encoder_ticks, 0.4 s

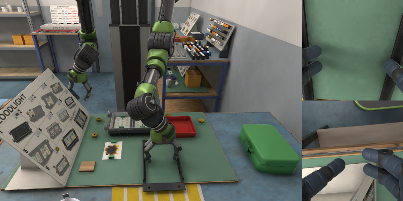R joints -13 -26 128 -41 -107 -88, 289 -245 858, 0 0 -100, -1 100 0, 22, tips 0 -18 143, 12 20 146, -12 21 145. L joints -15 41 36 -39 -88 -70, 658 141 796, 0 1 -100, 0 100 1, 80, tips 0 49 145, 12 -48 147, -12 -48 146. Torso joints 658. Base. Camera 1183 70 1347, -87 4 -50, 5 100 1
1902,1751,3508,1579,829,1043,22,0,-18,143,12,20,146,-12,21,145,1880,2509,2453,1606,1041,1252,80,0,49,145,12,-48,147,-12,-48,146,658,0,0,2048

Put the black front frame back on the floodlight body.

1901,1751,3508,1579,829,1043,30,0,-24,145,12,23,147,-12,23,146,1880,2514,2434,1605,1053,1261,80,0,49,145,12,-48,147,-12,-48,146,658,0,0,2048
